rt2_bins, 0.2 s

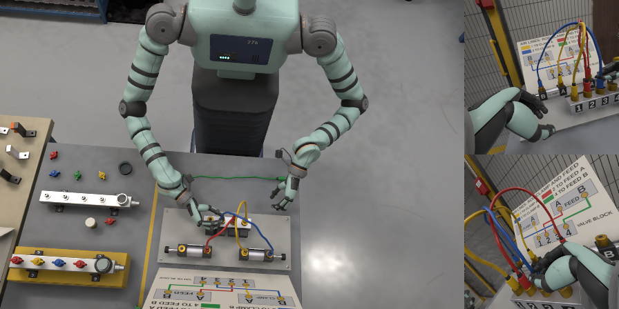R 545 -24 938, 0 97 -23, 100 -1 -4, 6, tips 17 30 104, 18 46 106, 4 50 105. L 472 152 929, 25 -54 -81, -97 -20 -17, 21, tips 12 -22 105, 18 -56 105, 3 -57 105. Base. Camera 859 -43 2120, -42 4 -91, -5 100 6

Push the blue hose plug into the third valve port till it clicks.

0 128 127 132 128 128 128 230 127 114 132 129 142 130 128 136 130 128 128 128 128 128 128 186 128 128 128 128 128 128 128 128 128 128 128 128
